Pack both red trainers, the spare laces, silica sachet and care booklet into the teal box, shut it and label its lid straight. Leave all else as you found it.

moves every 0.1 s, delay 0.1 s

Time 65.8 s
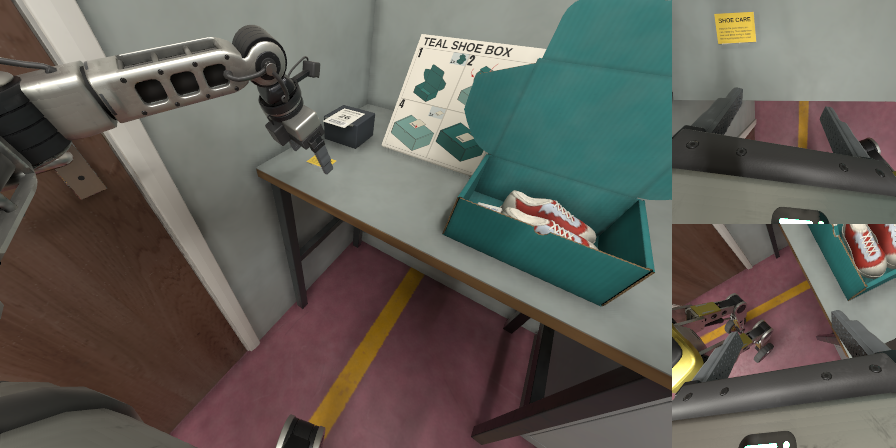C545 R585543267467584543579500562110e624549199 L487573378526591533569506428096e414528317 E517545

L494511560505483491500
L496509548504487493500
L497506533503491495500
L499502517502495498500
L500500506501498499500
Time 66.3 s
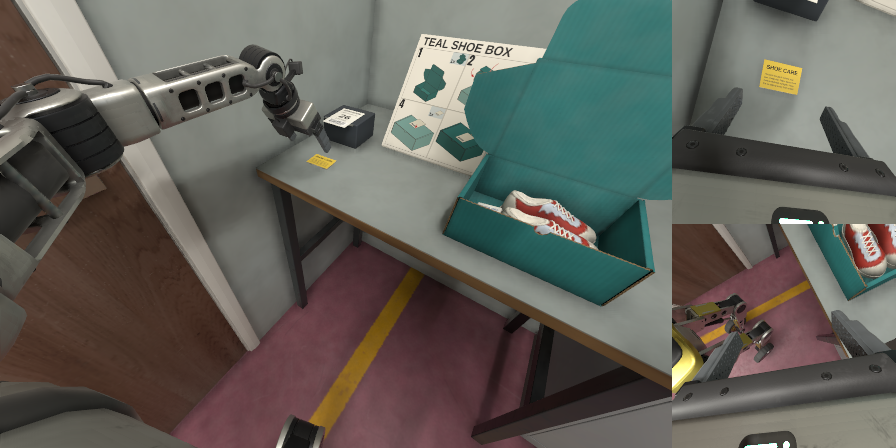C545 R585543267467584543579500562110e624549199 L484578403528585544584500446096e424533321 E517545

hold
hold
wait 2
L501500500
L502500501
hold
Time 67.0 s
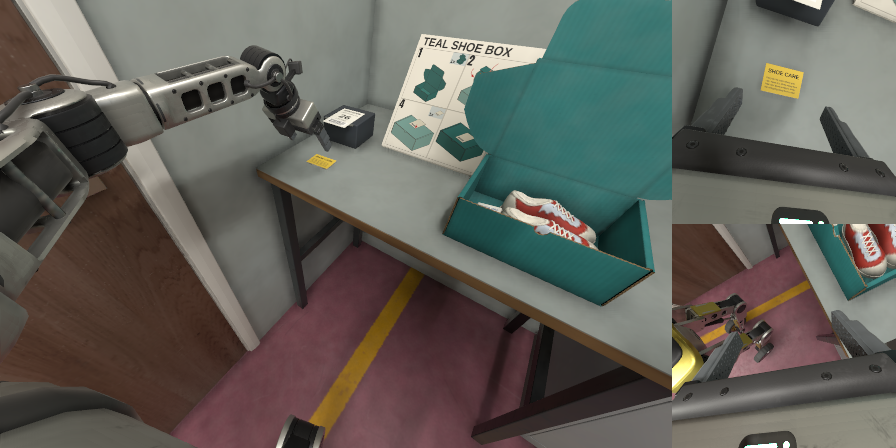C545 R585543267467584543579500562110e624549199 L484578404528585545585500447096e425533322 E517545

hold
hold
L502507505
L504516510
L507526515500501500500
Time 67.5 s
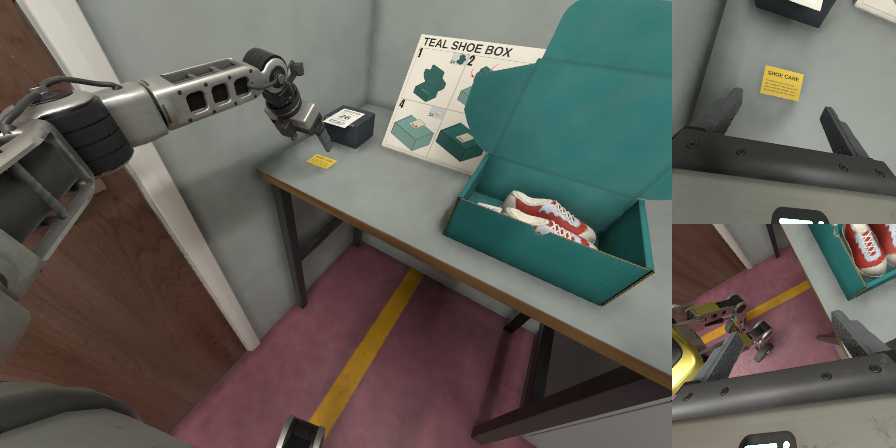C545 R585543267467584543579500562110e624549199 L485579405528585545585500447096e426534322 E517545

L509531518
L510531517
L509526514
L506520510
L504515507
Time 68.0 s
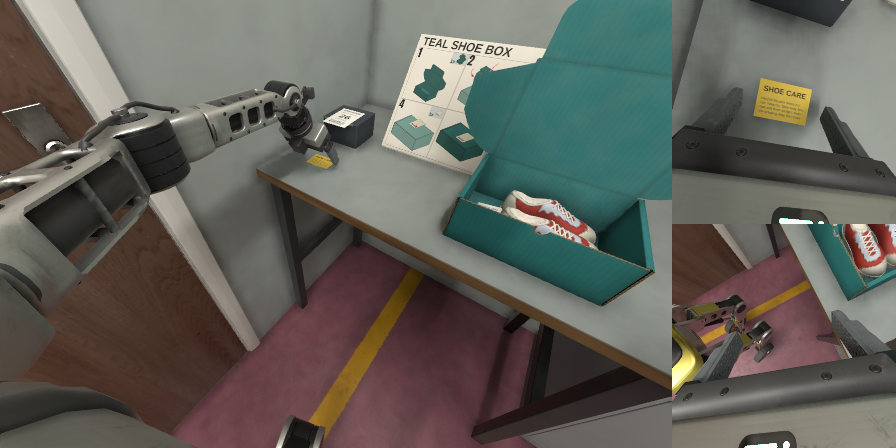C545 R585543267467584543579500562110e624549199 L490594413529585544584500446096e441541324 E517545

L502508504
hold
L501502500500500500467
hold
hold
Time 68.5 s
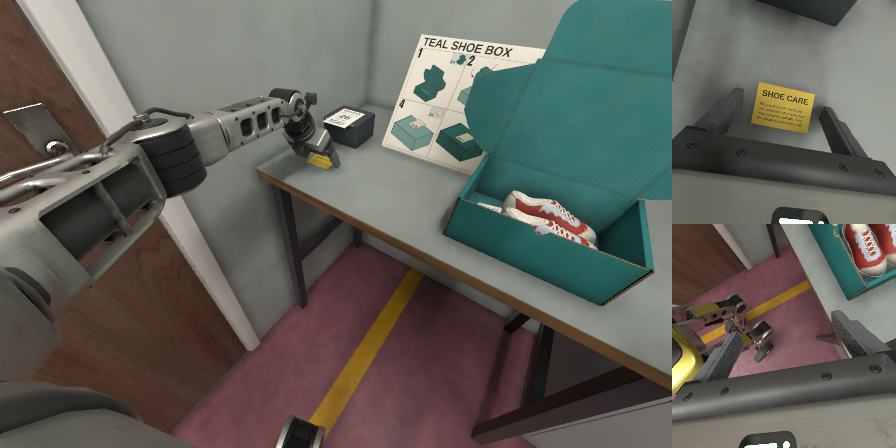C545 R585543267467584543579500562110e624549199 L491597415529585545584500446079e446542325 E517545

hold
hold
L499502500500500500492
hold
hold
L499489499499501501500
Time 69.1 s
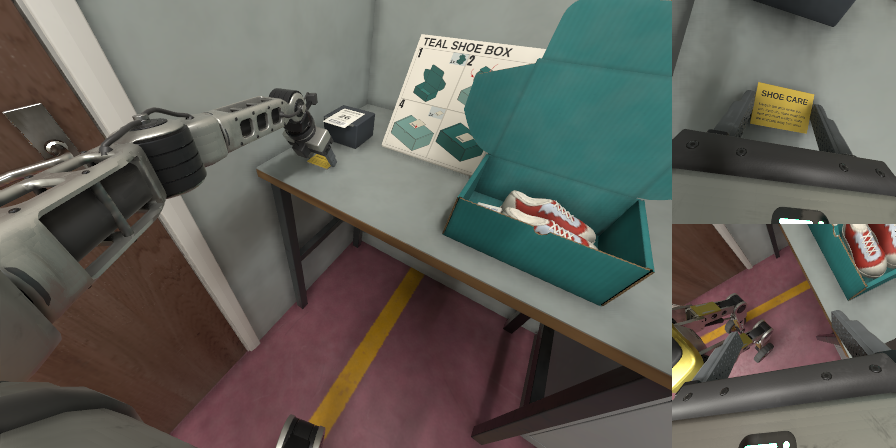C545 R585543267467584543579500562110e624549199 L491597415529584545584500446069e446542325 E517545

L498475495499502501500
L495465480499508503500
L491465464497515506500
L488467452496520509500
L487468445496522510500
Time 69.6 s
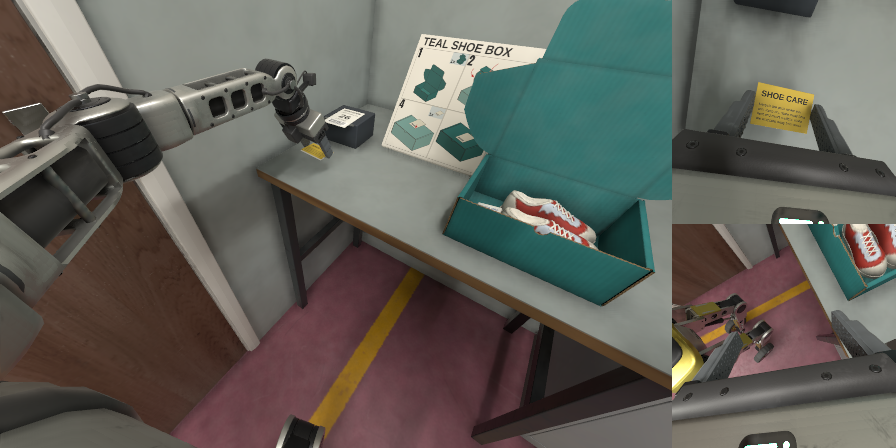C545 R585543267467584543579500562110e624549199 L488583404529588538575504434069e434536324 E517545

L486470442495523510500e461481488
L486470444495523510500e469480487
L488476454496519508500
L491483467496514506500
L496490482497508503500
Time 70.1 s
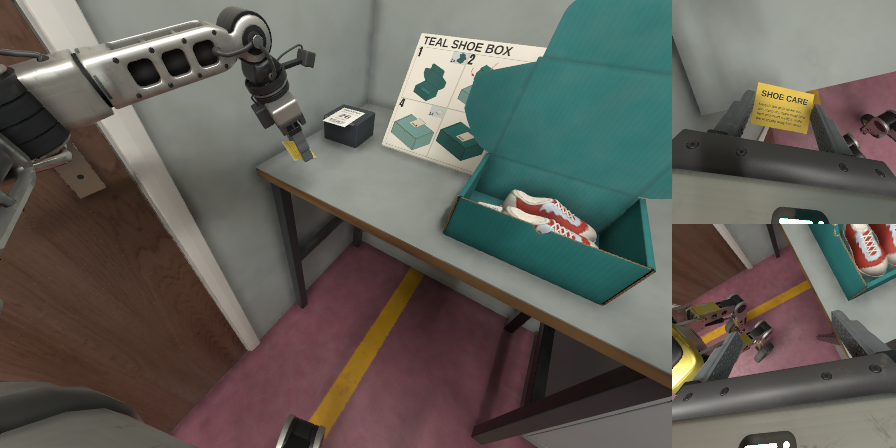C545 R585542267467584543579500562110e624549199 L481568377526594523545509411069e415526318 E517545

L499496493
hold
L500500500
hold
B502500493
B506500479
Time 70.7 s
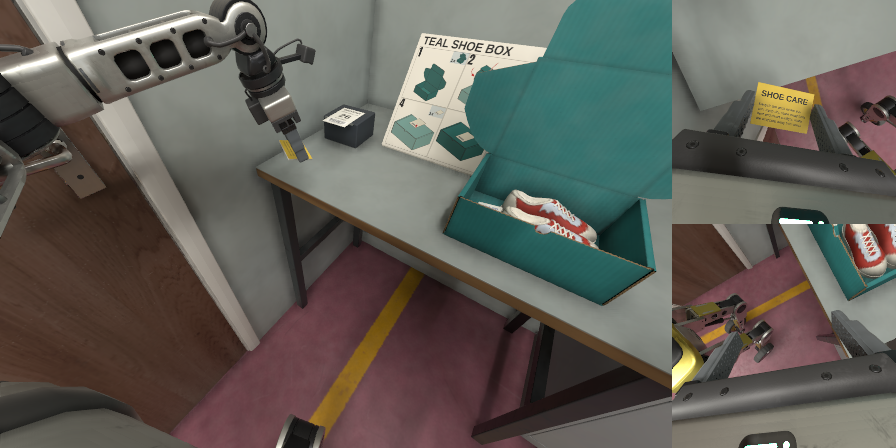C545 R585542267467584543579500562110e624549199 L481566374525595520540508409069e413525317 E517545

B511500462
R501501500 L502501500500501501500 B515499448
B517499438
R501500499 L502500500 B519499433
B519499432
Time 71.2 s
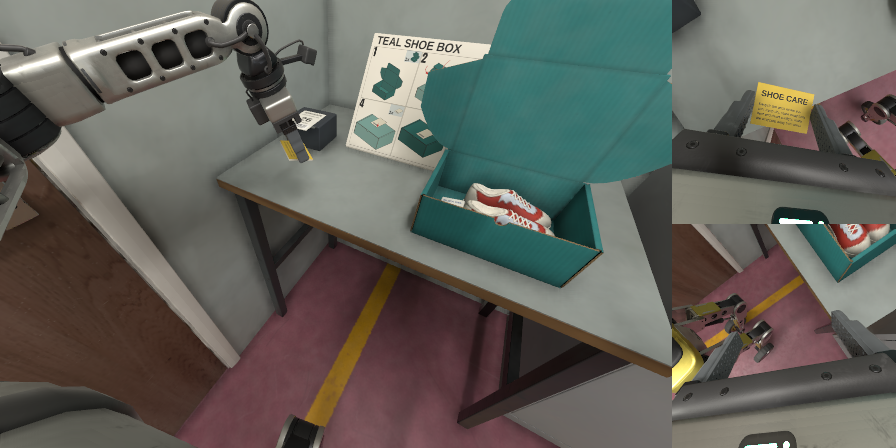C545 R585543267467584543579500562110e624549199 L481566374525595519539508408069e414525317 E517545

L500500501 B517499436
B515499445
B511499459
L499500500 B507500475
R499500500 L498499499
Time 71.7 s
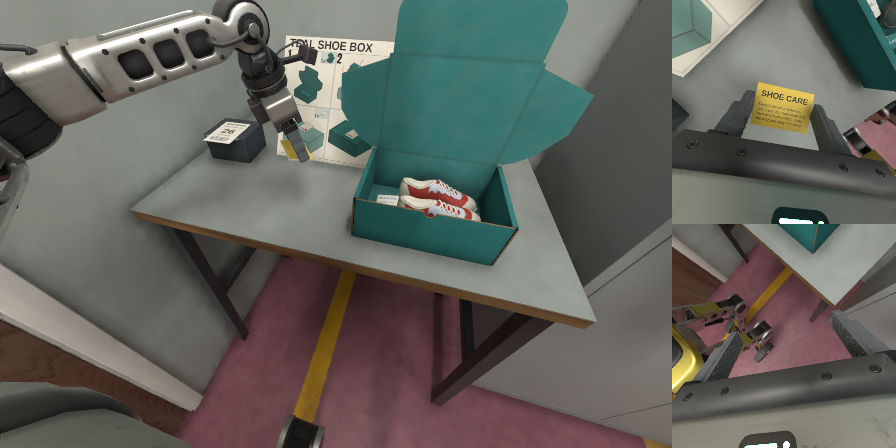C545 R585542267467584543579500562110e624549199 L481566374524595519540509409069e414525317 E517545

R499500501 L497499499
R499500501
hold
hold
hold
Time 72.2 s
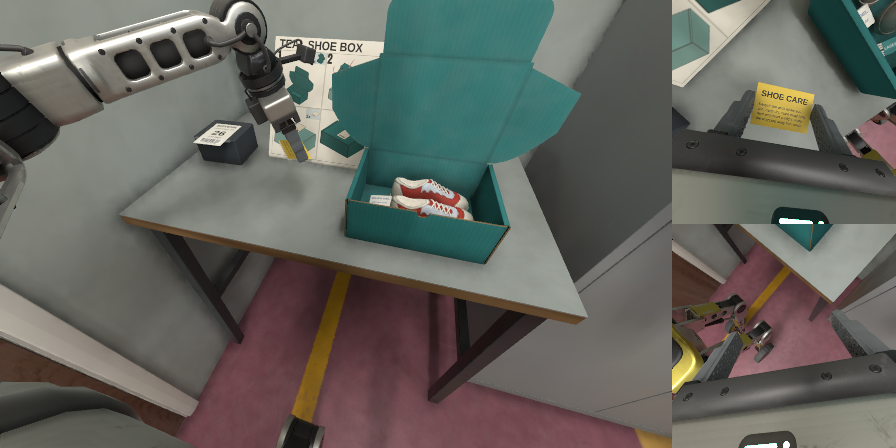C545 R585542267467584543579500562110e624549199 L480566374525595520540509409069e413525317 E517545

L511499498499505501500
L524499495499510502500
L538498492498515504500
L548497490497520505500
L554496488497523506500
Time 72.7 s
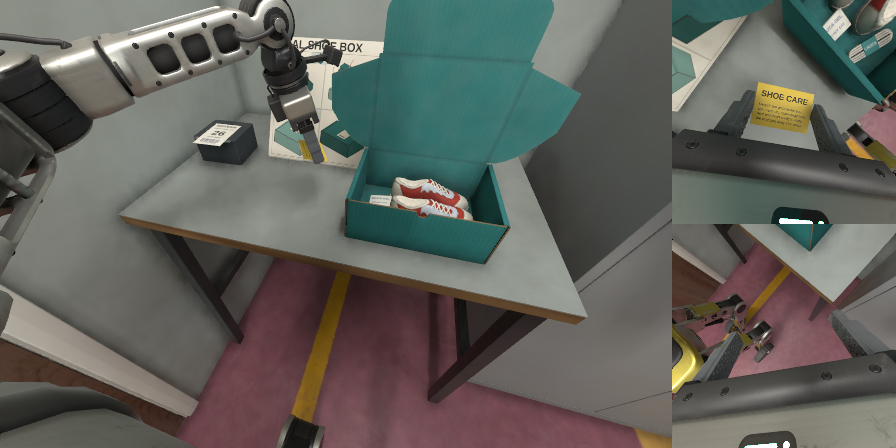C545 R585542267467584543579500562110e624549199 L492566372523596513523507403069e421525320 E517545

L555497488497523506500
L553498488497522505500
L550499489497521504500
L539499492498516504500
L526499495499511503500
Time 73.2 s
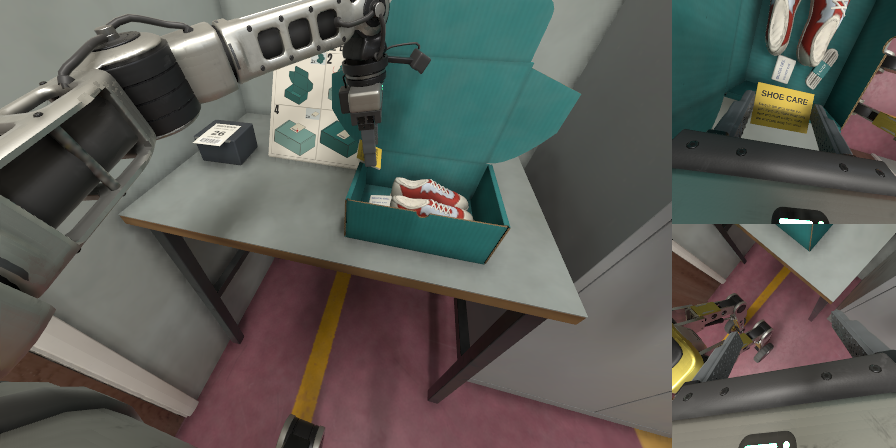C545 R585542267467584543579500562110e624549199 L520564366516599498482501402069e451522325 E517545

L512500497499506501500
hold
L500500500
hold
L500502500
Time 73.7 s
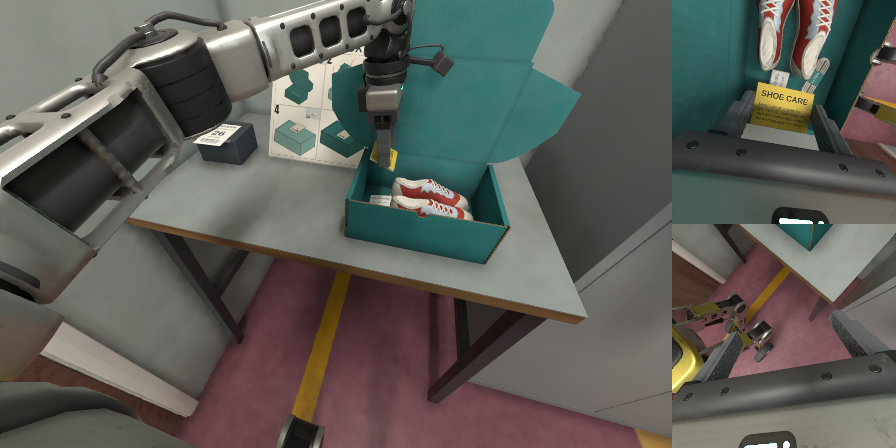C545 R585542267467584543579500562110e624549199 L525564365514599496475500403069e460521324 E517545

L500512501
L500524502
L500536502
L500542501
L500541500
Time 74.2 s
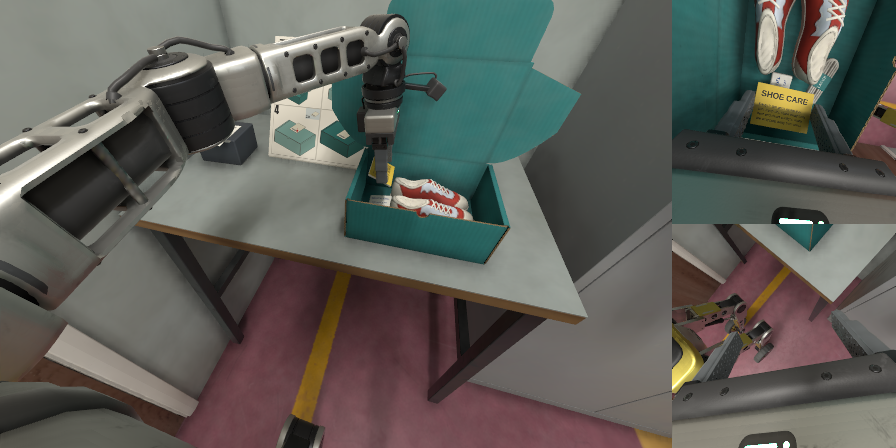C545 R585542267467584543579500562110e624549199 L525576365514599496475500403069e460526325 E517545

L500536500
L500528500
L500520500500500500510
L500509500500500500509
L500503500
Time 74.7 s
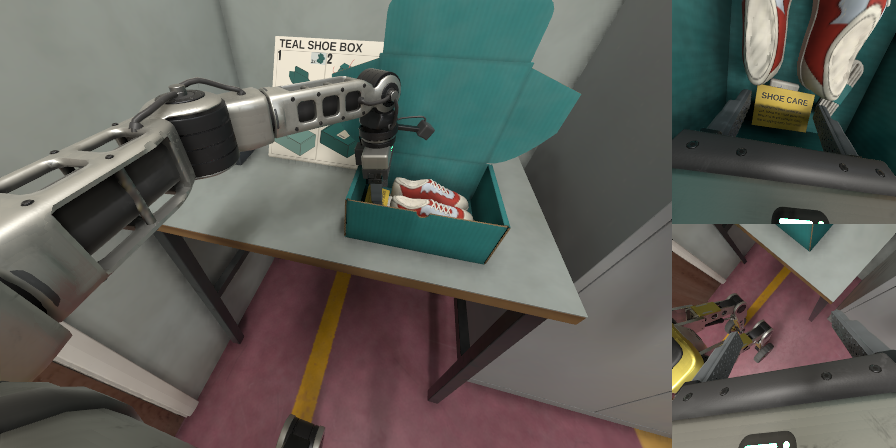C545 R585542267467584543579500562110e624549199 L525591365514599496475500403079e459534325 E517545

hold
hold
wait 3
L499500499
hold
hold
